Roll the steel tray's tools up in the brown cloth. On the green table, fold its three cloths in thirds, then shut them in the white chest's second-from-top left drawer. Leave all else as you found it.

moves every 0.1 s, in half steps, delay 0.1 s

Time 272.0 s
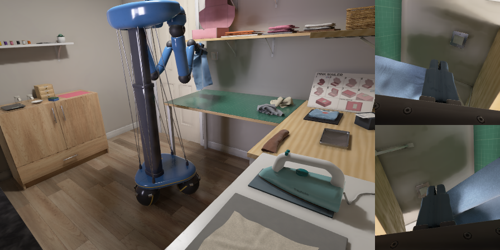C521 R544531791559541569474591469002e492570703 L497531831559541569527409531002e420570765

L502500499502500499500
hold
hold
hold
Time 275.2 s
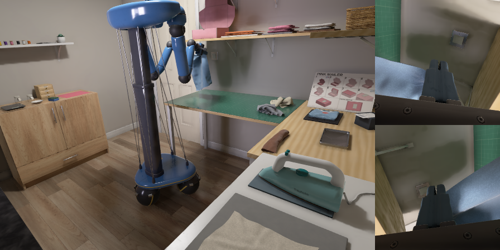C521 R544531791559541569474591469002e492570703 L497532831559540569526409531002e419570764

hold
hold
hold
hold
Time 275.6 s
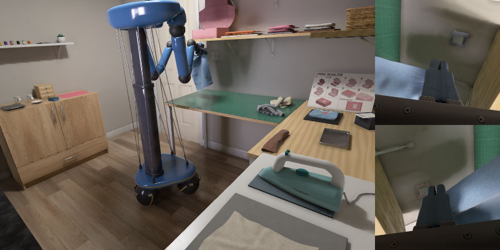C521 R544531791559541569474591469002e492570703 L497532831559540569526409531002e419570764

hold
hold
hold
hold
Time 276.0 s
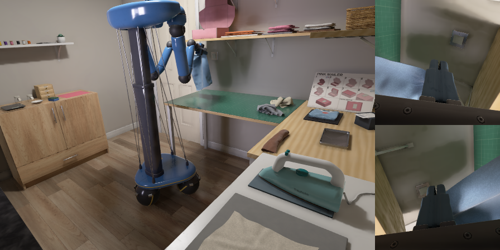C521 R544531791559541569474591469002e492570703 L497532831559540569526409531002e419570764

hold
hold
hold
hold
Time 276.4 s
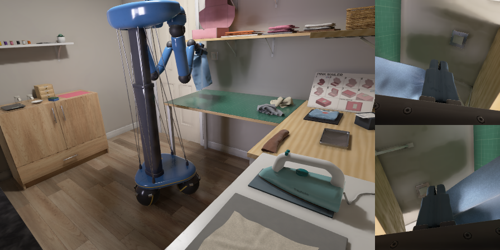C521 R544531791559541569474591469002e492570703 L497532831559540569526409531002e419570764

hold
hold
hold
hold
hold
